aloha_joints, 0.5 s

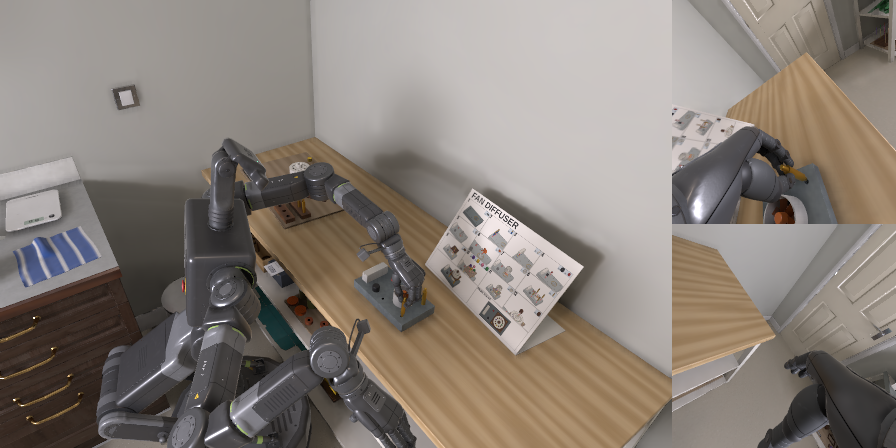R joints 119 111 -72 114 -109 97 -140, 300 -604 182, 0 0 -100, 70 -72 0, 96, tips 15 -12 123, 21 106 124, 4 106 125, -13 107 122, -28 104 102. L joints 112 -6 -93 69 90 -55 18, 521 -219 101, 0 0 -100, -50 87 0, 3, tips 16 -38 124, 23 -59 126, 6 -53 125, -10 -43 56, -22 -41 51. Torso joints 164. Base. Camera 90 -1040 1033, 22 78 -59, 96 -28 -1
[1.953, -0.104, -1.618, 1.209, 1.579, -0.952, 0.317, 0.03, 0.016, -0.038, 0.124, 0.023, -0.059, 0.126, 0.006, -0.053, 0.125, -0.010, -0.043, 0.056, -0.022, -0.041, 0.051, 2.077, 1.944, -1.258, 1.989, -1.901, 1.698, -2.450, 1.00, 0.015, -0.012, 0.123, 0.021, 0.106, 0.124, 0.004, 0.106, 0.125, -0.013, 0.107, 0.122, -0.028, 0.104, 0.102, 0.164, 0.000, 0.000, 0.000]

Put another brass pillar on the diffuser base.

[1.943, -0.097, -1.623, 1.215, 1.570, -0.944, 0.318, 0.00, 0.019, -0.048, 0.121, 0.022, -0.049, 0.122, 0.007, -0.054, 0.126, -0.010, -0.044, 0.056, -0.021, -0.041, 0.052, 2.077, 1.944, -1.258, 1.989, -1.901, 1.697, -2.450, 1.00, 0.015, -0.012, 0.123, 0.021, 0.106, 0.124, 0.004, 0.106, 0.125, -0.013, 0.107, 0.122, -0.028, 0.104, 0.102, 0.164, 0.000, 0.000, 0.000]
